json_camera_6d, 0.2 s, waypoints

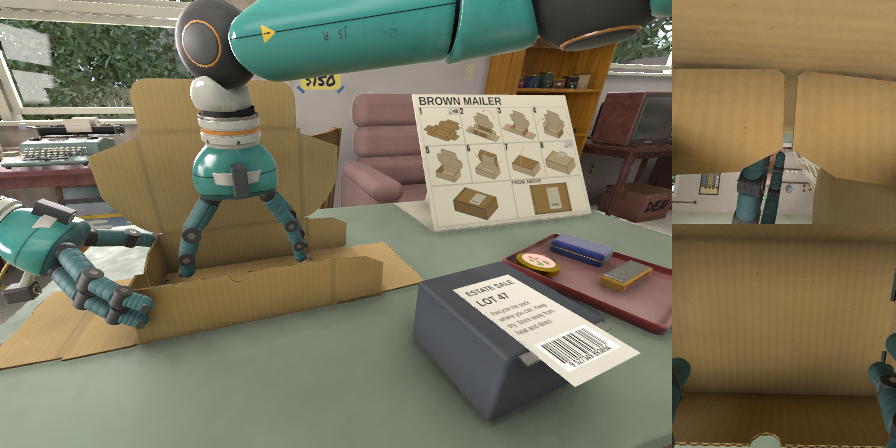R -116 41 380, -4 87 48, 93 -15 35, 126, tips 0 -73 146, 12 75 146, -12 68 150. L -228 62 369, 81 40 44, -31 -36 88, 126, tips 0 82 139, 12 -78 143, -12 -82 140. Base. Camera 249, 0 -92 -39
{"right": {"position": [-0.116, 0.041, 0.380], "rotation": [-0.376, -0.461, 0.804, 0.926, -0.153, 0.346], "gripper": 0.126, "thumb": [0.000, -0.073, 0.146], "index": [0.012, 0.075, 0.146], "middle": [-0.012, 0.068, 0.150]}, "left": {"position": [-0.228, 0.062, 0.369], "rotation": [-0.508, 0.845, 0.169, -0.307, -0.361, 0.881], "gripper": 0.126, "thumb": [0.000, 0.082, 0.139], "index": [0.012, -0.078, 0.143], "middle": [-0.012, -0.082, 0.140]}, "base": [0.000, 0.000, 0.000]}

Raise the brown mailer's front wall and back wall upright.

{"right": {"position": [-0.091, -0.001, 0.370], "rotation": [-0.286, -0.454, 0.844, 0.958, -0.102, 0.269], "gripper": 0.126, "thumb": [0.000, -0.080, 0.143], "index": [0.012, 0.079, 0.144], "middle": [-0.012, 0.080, 0.144]}, "left": {"position": [-0.229, 0.066, 0.370], "rotation": [-0.509, 0.844, 0.169, -0.309, -0.362, 0.879], "gripper": 0.126, "thumb": [0.000, 0.059, 0.148], "index": [0.012, -0.039, 0.151], "middle": [-0.012, -0.077, 0.142]}, "base": [0.000, 0.000, 0.000]}
